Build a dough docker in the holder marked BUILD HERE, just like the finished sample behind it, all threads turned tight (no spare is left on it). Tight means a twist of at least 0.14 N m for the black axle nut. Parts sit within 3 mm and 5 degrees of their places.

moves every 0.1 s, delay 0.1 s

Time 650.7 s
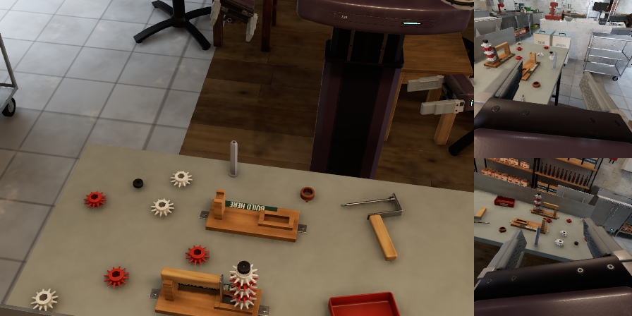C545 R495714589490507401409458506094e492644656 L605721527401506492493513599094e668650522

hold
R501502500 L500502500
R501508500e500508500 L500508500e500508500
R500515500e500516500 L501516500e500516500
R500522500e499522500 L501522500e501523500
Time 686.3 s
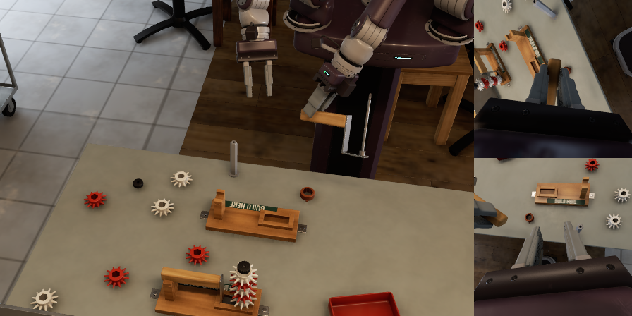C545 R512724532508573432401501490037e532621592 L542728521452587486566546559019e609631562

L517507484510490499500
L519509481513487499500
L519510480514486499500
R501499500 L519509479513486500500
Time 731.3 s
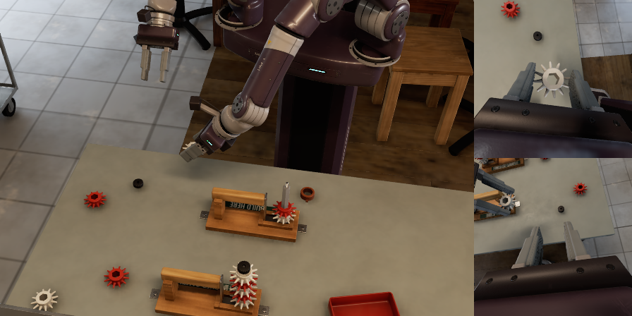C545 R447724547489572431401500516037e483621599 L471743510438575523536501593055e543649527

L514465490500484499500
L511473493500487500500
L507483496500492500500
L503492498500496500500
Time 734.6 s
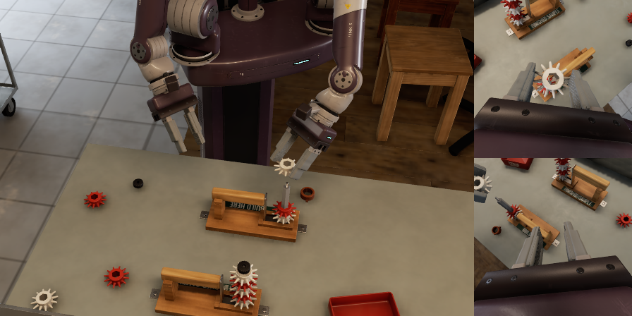C545 R475724487540572443418500443037e464621549 L523732478446575462443500582055e558640548

L503518501
L502518501
L502517502
L501514501
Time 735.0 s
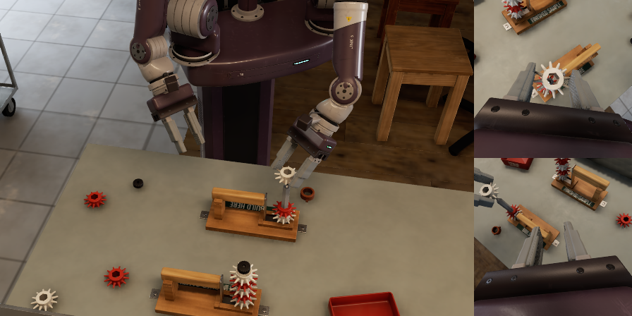C545 R475724487540572443418500443037e464621549 L524740478446575463442499582055e559645545

L500515502
L500517502
L501520502
L500526501
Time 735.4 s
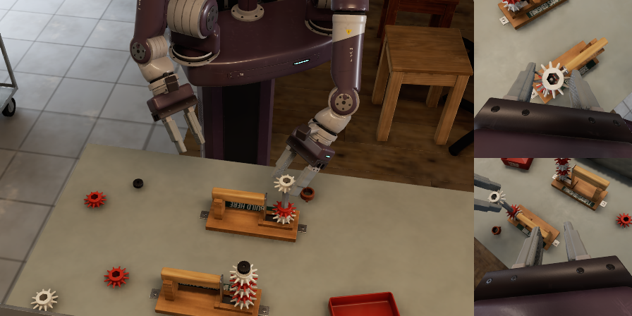C545 R475724487540572443418500443037e464621549 L524747478446575463442499582055e559651543

L500529501
L500526502
L500521501
L500513501
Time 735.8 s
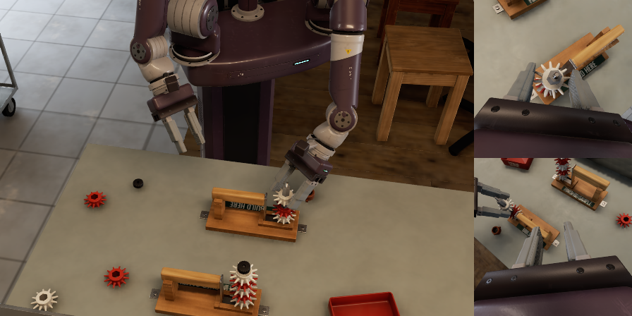C545 R475724487540572443418500443037e464621549 L524759478446575463442499582055e558660540

L500506502
hold
hold
L500500501
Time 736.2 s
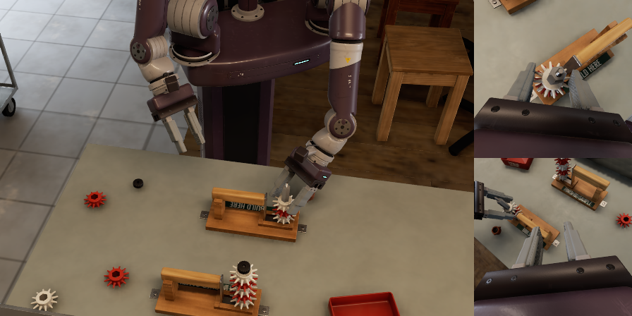C545 R475724487540572443418500443037e464621549 L524761478446575462442499582055e558661539

hold
R500500501500500500539 L500500501500500499521
R496503497
R491509492e489506481 L500500502500500500500
R483518482501499501500 L501498502
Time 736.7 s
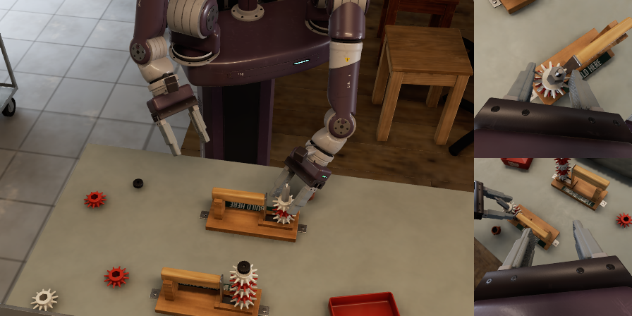C545 R474725486540572443418500443075e462623545 L524761478446575462442499582055e558661539

R476526474 L504495503
R471532470501499501500 L509486507
R469533469 L514478511
R468533469500500501500 L520473516500499500500
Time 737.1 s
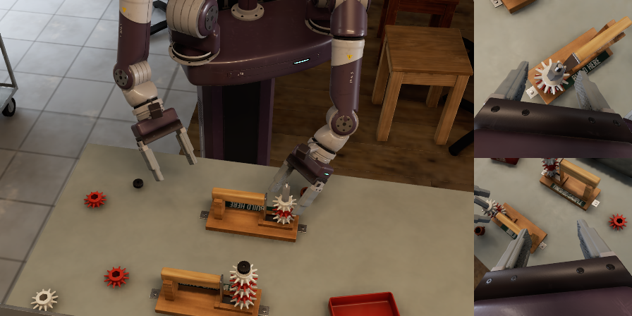C545 R463737474541573445419501441076e451634529 L527757480446575462442499581076e560656542

R469532469500500502500 L525472521500497500500
R469532468501500502500 L530476527500494501500
R469532468501500502500 L534481532500491501500
R468533467500500502500 L537484536500489501500
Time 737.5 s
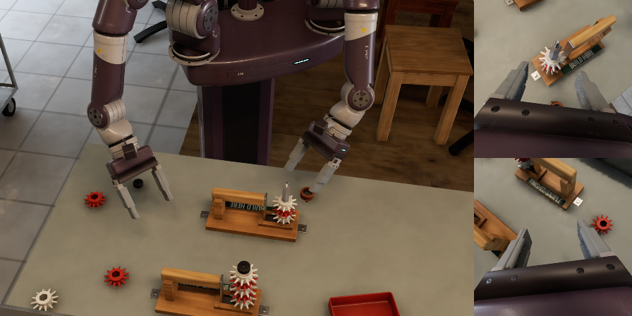C545 R450752460541575448420501440076e440649516 L538747489448575458437500577076e566645553

R468533467500500502500 L538486537500488500500
R469532468500500502500 L538487537500487500500
R470532469500500502500 L538487537500487501500
R476529475 L538487537501487501500
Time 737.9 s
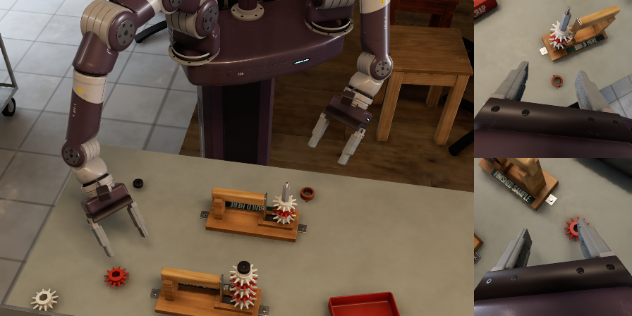C545 R437767446541576449421501438076e432668507 L555741504457574448423500564076e571638569

R483527483 L539487538501487500500
R491519491 L539487538500487500500
R497511497 L539487538500487500500
R500504500 L539487537500487500500
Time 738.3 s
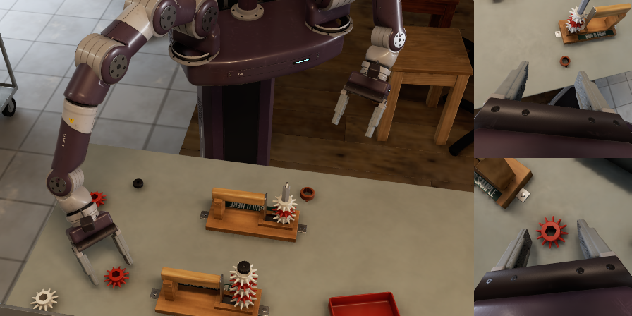C545 R430777440541576450421501438076e430679504 L572735519467573440412500548076e575630581

R501500501500500501500 L539487536500487500500
L539487536500487500500
R500499500 L539487536500487500500
L538487535499488500500
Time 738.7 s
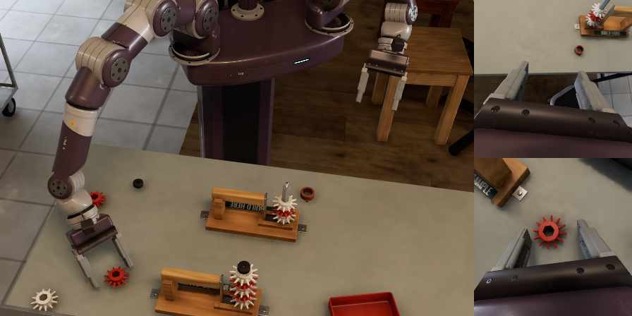C545 R430778440540576450422500438076e430680504 L588730534479572434405500530076e578625589

L536489532499488500500
L528492525500491500500
L520494517501494500500
L510497509501497500500
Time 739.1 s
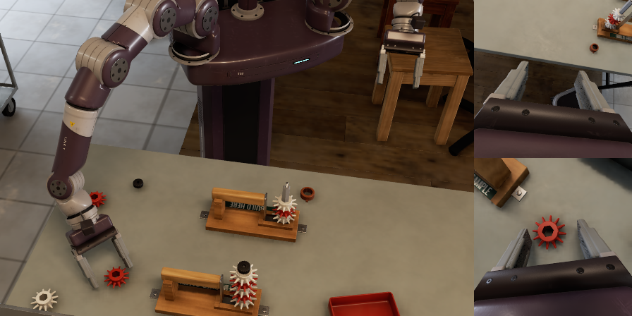C545 R430778439540576449421500438076e430680504 L602725546489571431401500516076e579622594

hold
L501500501
hold
hold
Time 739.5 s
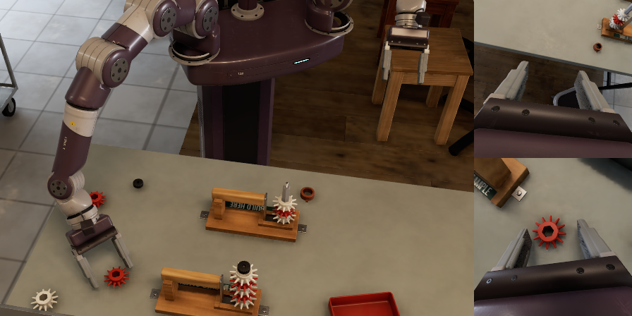C545 R430778439540576449421500438076e430680504 L603725548490572431401500514076e579622595

hold
R501499501 L502500501
R502498501
hold
hold
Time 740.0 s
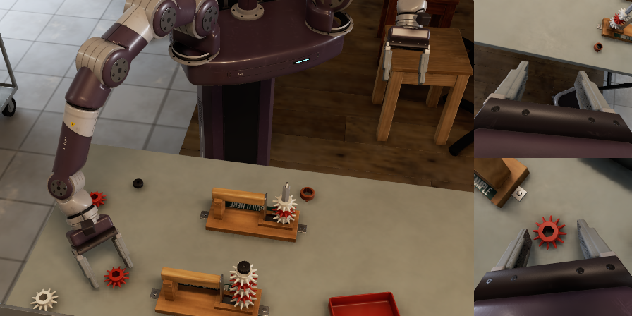C545 R431778439540576449421500438076e430679504 L604725547490572431401500514076e579622595

R500499501
hold
R502499500
R505499500499500500500
R507501499499499500500
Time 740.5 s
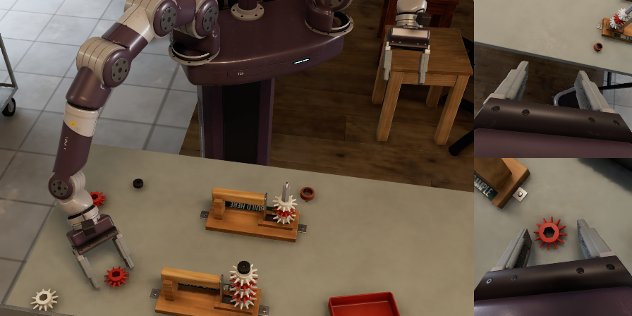C545 R431778439540576449421500438076e431679504 L604725548490572431401500514076e579622595

R507503499499499500500
R505504499499499500500
R503504500
R501503501
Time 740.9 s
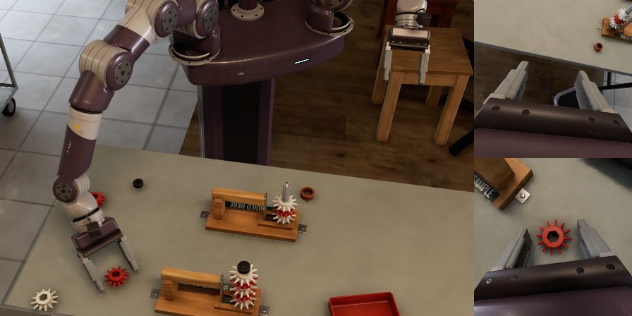C545 R433780438541576449422500437076e432681503 L604725547490572431401500514076e579622595

hold
hold
R500500501500500500460
R500500501500500500460
R501500501500500500460
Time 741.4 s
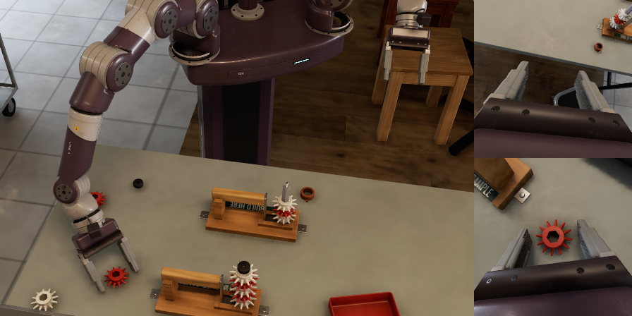C545 R433780438541576449422500437059e431682503 L604725548490572431401500514076e579622595

R501500501500500500490
R501499501500500500490
R501497501500500500490
R501493501
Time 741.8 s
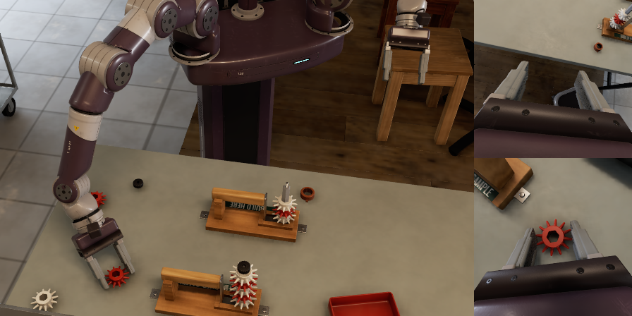C545 R433780439541576449422500437055e431681503 L604725547490572431401500514076e579622595

R502481501
R505470502500499500500
R508458504500498500500
R512451505500497500500
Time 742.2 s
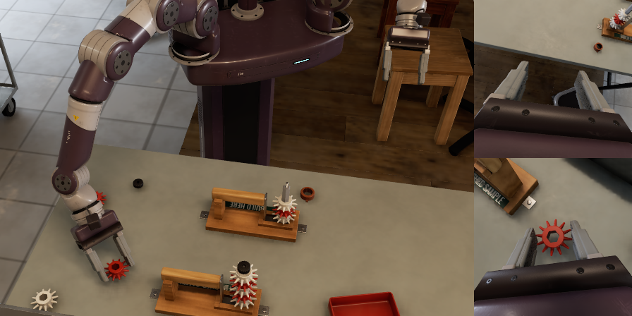C545 R435769439541576449423499437055e433671505 L604725547490572431401500514076e579622595

R514447505500496500500
R514446506501496500500
R514446507501496499500
R515446507500496499500
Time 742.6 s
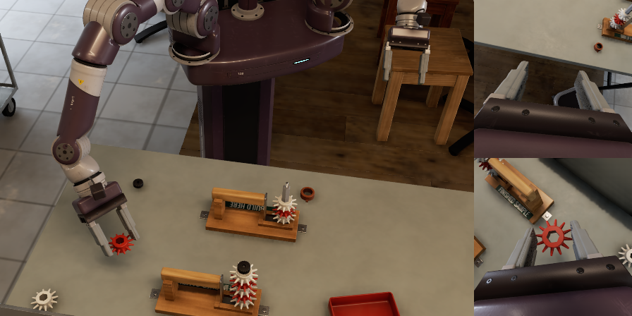C545 R441746442543576451426499433055e438652510 L604725547490572431401500514076e579622595

R521454509500495500500
R528463512501494500500
R538477516501492499500
R547490520501489499500
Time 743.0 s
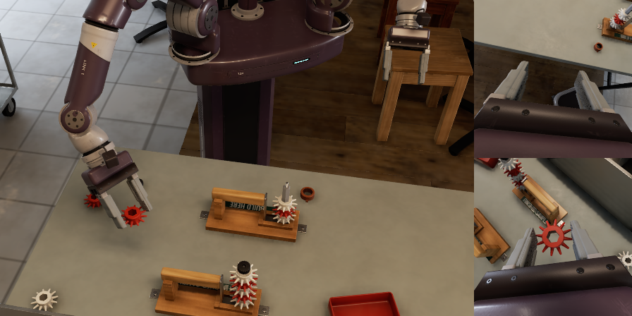C545 R450732445546576454430499429055e444641514 L604725548490572431401500514076e579622595

R552496522500488500500
R553498523500488500500
R553498523501488499500
R553499524501488499500
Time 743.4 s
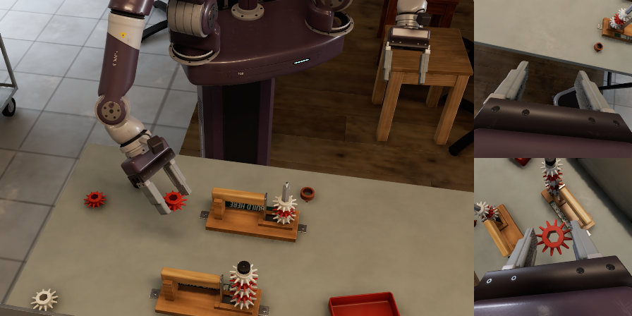C545 R474731456553576463444499417055e456634518 L604725548490572431401500514076e579622595

R552499524500488500500
R553499524500488500500
R552500524500488500500
R552502524500488499500
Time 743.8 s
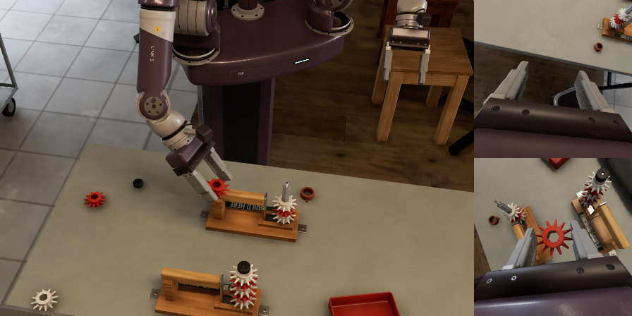C545 R496731465558577473459498409055e467631521 L604725548490572431401500514076e579622595

R552506524501488499500
R550509522500489500500
R548512522500489500500
R543512520500490499500
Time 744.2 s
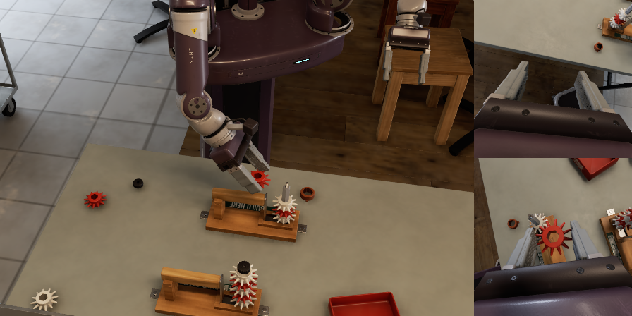C545 R518735474561577483475499403055e477633521 L604725548490572431401500514076e579622595

R533510516500492499500
R521506511500495499500
R510502506
R503500502500499500500
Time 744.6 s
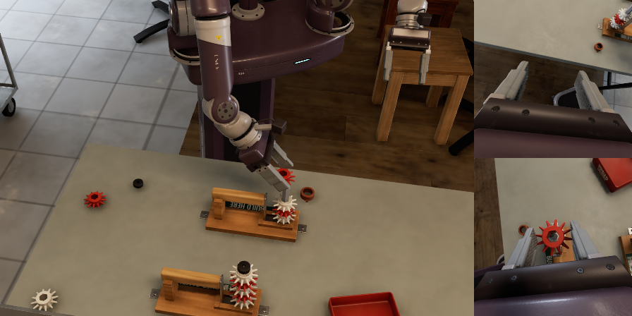C545 R528738479563577488482499402055e483635520 L604725548490572431401500514076e579622595

hold
hold
hold
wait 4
R500501501
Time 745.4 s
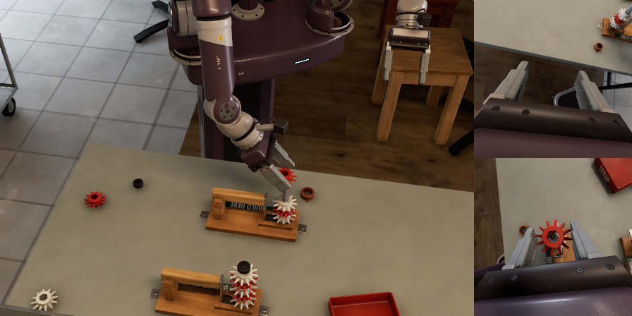C545 R528738479563577488483499402055e483635520 L604725548490572431401500514076e579622595

R502503502500500499500
R504507503
R504511503499499499500
R502514502
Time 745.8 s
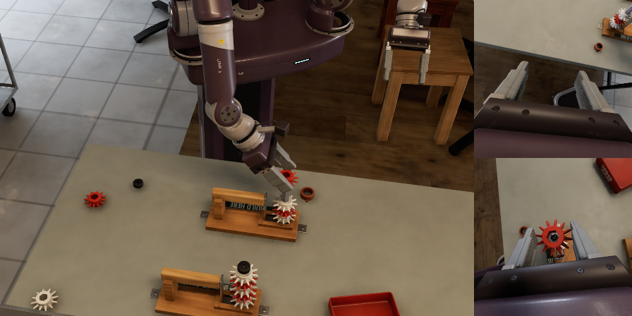C545 R530742480564576488483499401055e484638519 L604725548490572431401500514076e579622595

R501515501499500499500
R500518501
R499522501
R499522500500500500500
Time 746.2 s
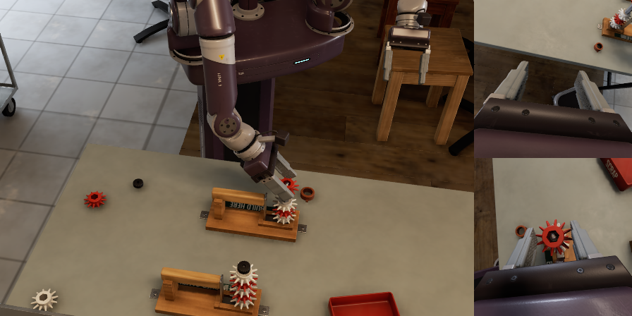C545 R530750480564576488484499401055e485644515 L604725548490572431401500514076e579622595

R499521500
R499514501500500500500
R499507501
hold
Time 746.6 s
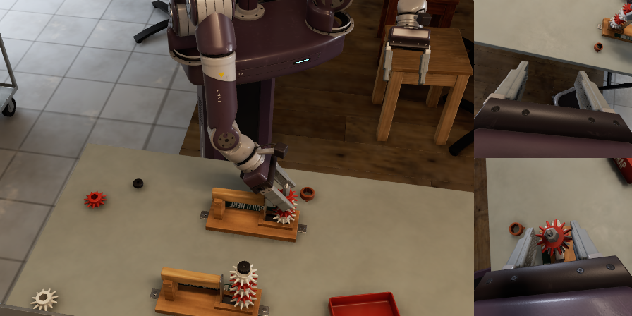C545 R530756479565575489484499401055e485650512 L604725548490572431401500514076e579622595

hold
hold
hold
R500502501500500500521
hold
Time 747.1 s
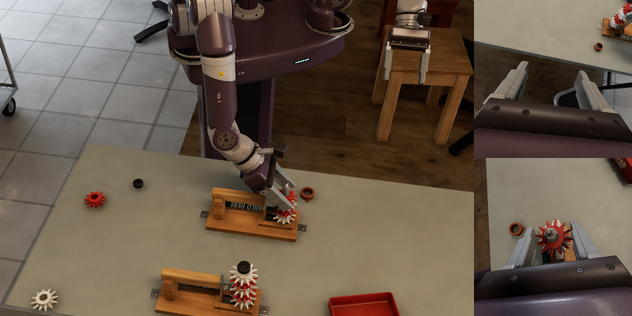C545 R530756479565575488484499401060e485650512 L604725548490572431401500514076e579622595

R500500500
L500499501
R498497501
R496495501
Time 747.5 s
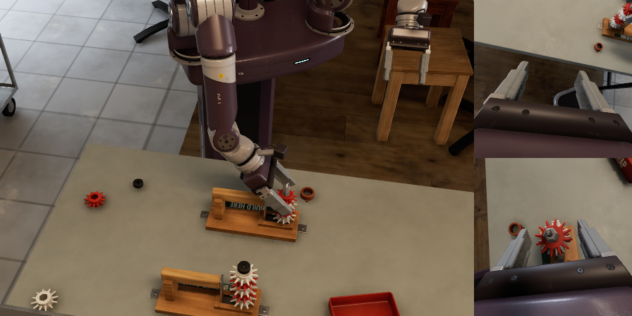C545 R530757479565575488484499401076e485650512 L604725548490572431401500514076e580622595

R492489502
R485480503
R477475502500501500500
R470475499500503500500
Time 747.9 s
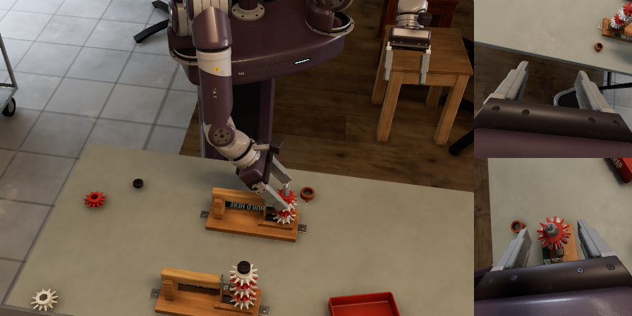C545 R526751480565575488483498401076e481644515 L604725548490572431401500514076e580622595

R463480493501506500500
R456489485501510500500
R452496479500514500500
R448499476500516500500
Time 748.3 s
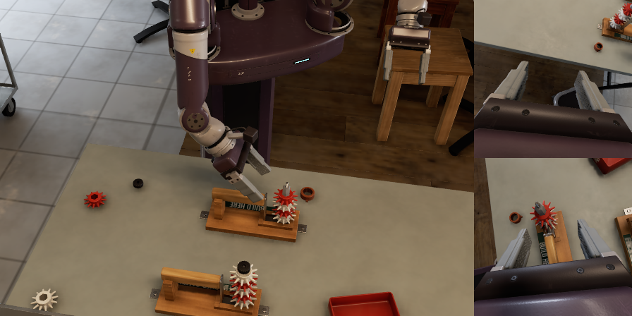C545 R509744476563575481472499404076e470639517 L604725548490572431401500514076e580622595

R447499475500517500500
R448500476500517500500
R447500476500517500500
R447500475500517500500
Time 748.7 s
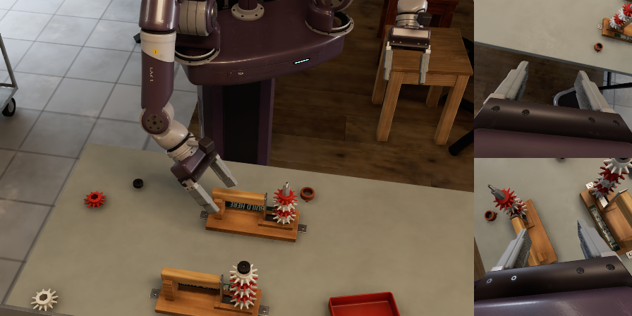C545 R487744465557575466450500413076e459641516 L604725548490572431401500514076e580622595

R447500475500517500500
R447501476499517501500
R447504476499517501500
R448509477500517500500
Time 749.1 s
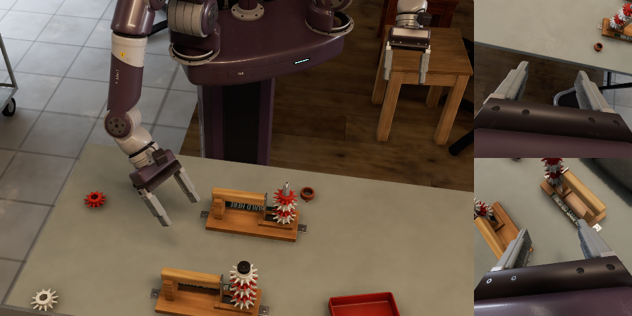C545 R464744455548574454431500428076e449644515 L604725548490572431401500514076e580622595

R449514477500517500500
R450519478499516501500
R450522478499516501500
R451522479499516501500
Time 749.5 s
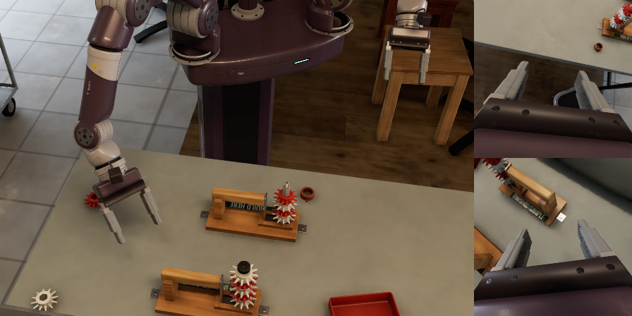C545 R443751445537574444416500445076e440654512 L604725548490572431401500514076e580622595

R450522479499516501500
R451522480499516500500
R451522480499517500500
R450522479499517501500
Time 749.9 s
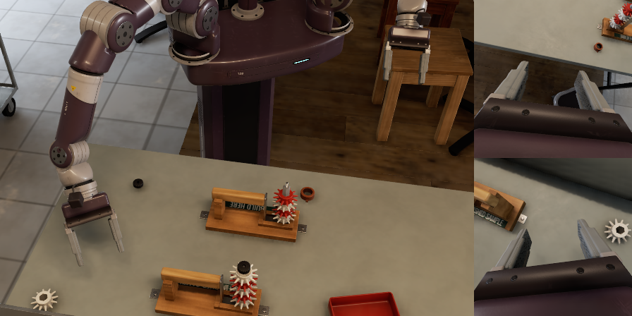C545 R422761436524574437406501465076e431667508 L604725548490572431401500514076e580622595

R451522479499516501500
R452522480499516501500
R458522484499514501500
R469522488499511501500
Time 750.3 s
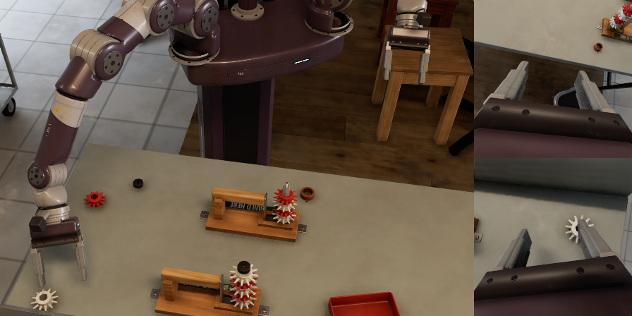C545 R402771427510574433401501487076e425682506 L604725548490572431401500514076e580622595

R482518493499507501500
R492513497
R498507499
R500503501
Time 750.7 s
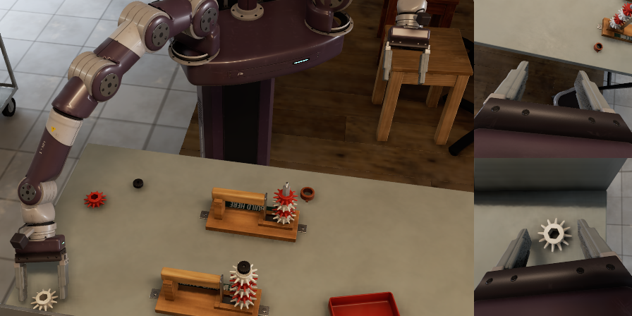C545 R395778425504574432400501495076e424691505 L604725548490572431401500514076e580622595

hold
R500499501500500501500
hold
hold
